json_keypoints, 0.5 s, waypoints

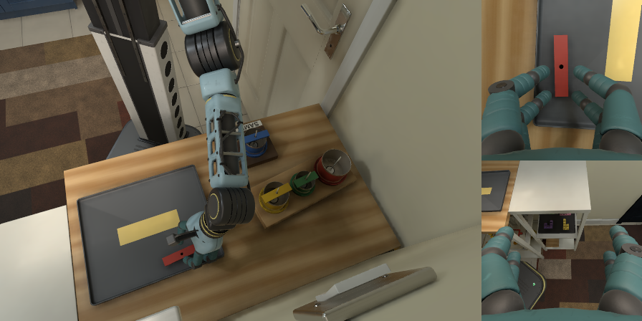R 391 -289 248, 60 48 -65, 59 -81 -5, 112, tips 19 -66 131, 19 66 131, -19 66 131, -19 -66 131. L 451 413 41, 27 -32 -91, -77 -64 0, 27, tips 19 22 131, 19 -22 131, -19 -22 131, -19 21 131. Base. Camera 546 514 734, -45 -7 -89, -27 96 6
{"right": {"points": [319.5, -345.7, 325.7, 352.2, -235.6, 251.3, 430.1, -341.6, 245.2], "thumb": [18.6, -65.9, 131.2], "index": [18.6, 65.7, 131.2], "middle": [-18.6, 65.7, 131.2], "ring": [-18.6, -65.7, 131.2]}, "left": {"points": [419.0, 451.9, 149.5, 432.8, 397.9, 40.6, 469.4, 428.1, 40.6], "thumb": [18.8, 21.5, 131.4], "index": [18.6, -22.1, 131.0], "middle": [-18.6, -21.6, 131.2], "ring": [-18.6, 21.5, 131.2]}, "base": [0.0, 0.0, 0.000]}

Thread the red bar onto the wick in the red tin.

{"right": {"points": [319.7, -345.8, 325.7, 352.5, -235.7, 251.2, 430.3, -341.8, 245.2]}, "left": {"points": [418.9, 451.6, 137.8, 433.6, 397.7, 28.9, 470.0, 428.9, 29.0], "thumb": [18.8, 21.8, 131.4], "index": [18.6, -22.5, 131.1], "middle": [-18.6, -22.1, 131.3], "ring": [-18.6, 21.7, 131.4]}, "base": [-0.1, 0.0, 0.000]}
